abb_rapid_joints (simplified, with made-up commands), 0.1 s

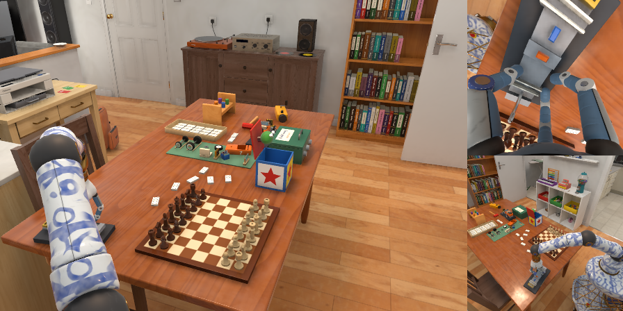R joints -22 52 -10 67 10 63 30, 615 176 47, -3 2 -100, 95 -32 -3, 40, tips 0 -48 146, 16 9 145, -16 9 145. Torso joints 432. Base. Camera -368 -174 760, 88 -11 -46, -13 -99 0
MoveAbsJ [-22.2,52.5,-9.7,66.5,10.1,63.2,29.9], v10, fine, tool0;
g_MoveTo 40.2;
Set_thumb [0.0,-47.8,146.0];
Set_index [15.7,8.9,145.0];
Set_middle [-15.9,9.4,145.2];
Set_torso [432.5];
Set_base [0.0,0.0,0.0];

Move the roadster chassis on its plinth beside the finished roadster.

MoveAbsJ [-23.0,52.7,-10.4,68.0,9.4,59.9,30.6], v60, fine, tool0;
g_MoveTo 9.3;
Set_thumb [0.0,-17.9,139.0];
Set_index [-9.3,-6.1,127.0];
Set_middle [10.1,-5.6,127.2];
Set_torso [431.7];
Set_base [0.1,0.1,0.0];
